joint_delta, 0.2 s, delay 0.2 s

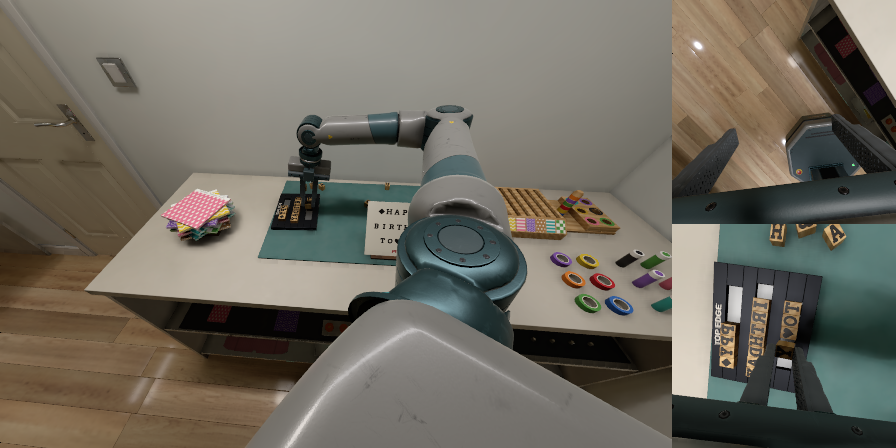R joints 80 78 -87 105 -93 77 -97, 533 -514 66, 11 7 -99, -82 -55 -12, 24. L joints 107 42 -91 104 -75 97 -117, 579 218 263, 0 0 -100, 0 -100 0, 128. Torso joints 663. Base. Head -55 46. Camera 101 -68 589, 40 -57 -72, -82 -57 0

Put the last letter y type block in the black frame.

R483494493492491483499494 B500500500
